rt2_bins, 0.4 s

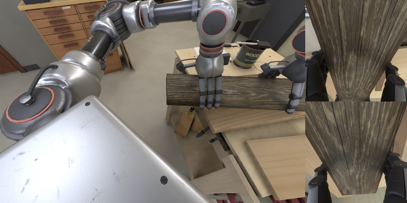R 632 -90 124, 14 -15 -98, 78 62 2, 126, tips 0 -80 142, 23 77 144, 0 77 145, -23 76 145. L 469 113 126, 11 -18 -98, 78 62 -2, 126, tips 0 79 142, 23 -77 144, 0 -77 145, -23 -76 145. Base. Camera 109 49 460, 45 40 -80, 66 -75 0

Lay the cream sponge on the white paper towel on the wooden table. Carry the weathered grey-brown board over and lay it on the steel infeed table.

0 128 128 128 128 128 128 4 128 127 127 128 128 128 128 128 128 128 128 128 128 128 128 128 128 128 7 128 128 128 128 128 128 128 128 128 128 128 128 67 73 172
